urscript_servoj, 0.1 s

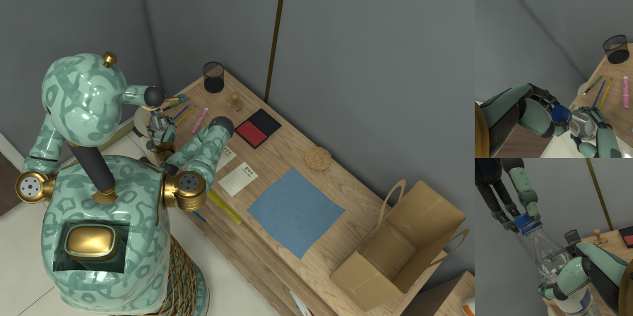R joints 83 22 44 126 -20 98 26, 410 -30 151, 62 74 -26, 76 -65 0, 41, tips 12 13 104, 18 66 105, 4 68 105. L joints 118 -9 79 83 -93 -98 120, 396 -42 251, 0 0 -100, -85 -53 0, 27, tips 14 -19 105, 21 -61 106, 3 -57 105. Torso joints 717. Camera -321 -291 1242, 49 -1 -87, 2 -100 3
servoj([1.4499, 0.3760, 0.7680, 2.1983, -0.3418, 1.7047, 0.4559]) # right
rq_move(124) # right
set_thumb([0.012, 0.013, 0.104]) # right
set_index([0.018, 0.066, 0.105]) # right
set_middle([0.004, 0.068, 0.105]) # right
servoj([2.0592, -0.1529, 1.3829, 1.4573, -1.6193, -1.7109, 2.0905]) # left
rq_move(169) # left
set_thumb([0.014, -0.019, 0.105]) # left
set_index([0.021, -0.061, 0.106]) # left
set_middle([0.003, -0.057, 0.105]) # left
set_torso([0.717])

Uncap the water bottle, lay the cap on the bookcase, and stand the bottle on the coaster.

servoj([1.4525, 0.3754, 0.7701, 2.2012, -0.3363, 1.7038, 0.4520]) # right
rq_move(171) # right
set_thumb([0.017, 0.043, 0.096]) # right
set_index([0.017, 0.048, 0.102]) # right
set_middle([0.004, 0.055, 0.101]) # right
servoj([2.0768, -0.0407, 1.3842, 1.6231, -1.6848, -1.5750, 1.9292]) # left
rq_move(140) # left
set_thumb([0.014, -0.013, 0.105]) # left
set_index([0.020, -0.067, 0.106]) # left
set_middle([0.003, -0.064, 0.105]) # left
